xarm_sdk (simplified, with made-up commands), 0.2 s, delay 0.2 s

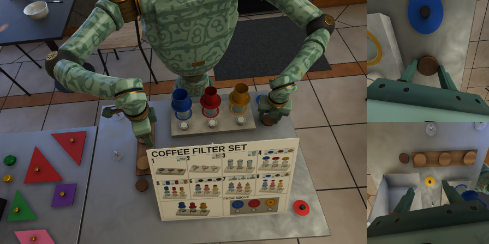R 487 -262 201, 0 0 -100, -100 -1 0, 72. L 455 210 18, -1 0 -100, 49 87 0, 52. Base. Camera 867 -176 838, -52 5 -85, 24 97 -9
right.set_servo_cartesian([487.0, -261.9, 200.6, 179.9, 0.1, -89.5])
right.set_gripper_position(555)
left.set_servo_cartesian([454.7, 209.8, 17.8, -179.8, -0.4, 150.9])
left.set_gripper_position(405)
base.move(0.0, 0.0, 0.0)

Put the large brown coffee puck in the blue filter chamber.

right.set_servo_cartesian([487.0, -262.0, 200.6, 179.9, 0.2, -89.3])
left.set_servo_cartesian([454.7, 210.2, 25.3, -179.8, -0.3, 150.8])
left.set_gripper_position(359)
